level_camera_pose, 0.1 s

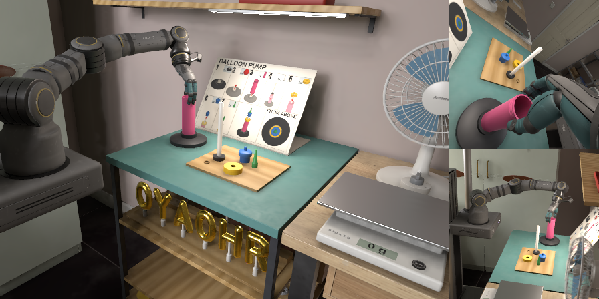R -106 267 1083, 0 100 1, 37 1 -93, 42, tips 11 10 105, 17 65 105, 3 64 105. Base. Camera 1300, 2 38 93, 100 -5 0
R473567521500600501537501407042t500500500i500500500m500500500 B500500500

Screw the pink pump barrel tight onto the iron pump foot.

R474567520499600500563500422044t501500500i500503500m500502500
